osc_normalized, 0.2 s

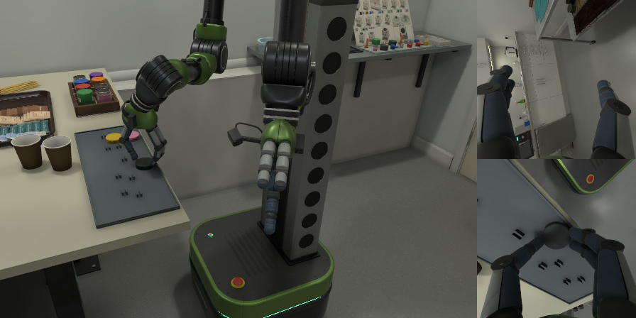R 415 87 785, -1 0 -100, -77 64 1, 38, tips 0 -28 146, 12 27 146, -12 27 147. L 323 600 952, 48 75 -46, -25 -38 -89, 126, tips 0 75 145, 12 -74 147, -12 -74 147. Base. Camera 573 1020 1306, -36 -79 -50, -91 41 3

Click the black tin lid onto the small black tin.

[0.000, -0.002, -0.010, 0.000, 0.000, 0.000, 0.39, 0.000, 0.000, 0.000, 0.000, 0.000, 0.000, 0.000, 0.000, 0.000, 0.000, 0.000, 0.000, 0.000, 0.000, 0.000, -1.00, 0.000, 0.000, 0.000, 0.000, 0.000, 0.000, 0.000, 0.000, 0.000, 0.000, 0.000, 0.000]
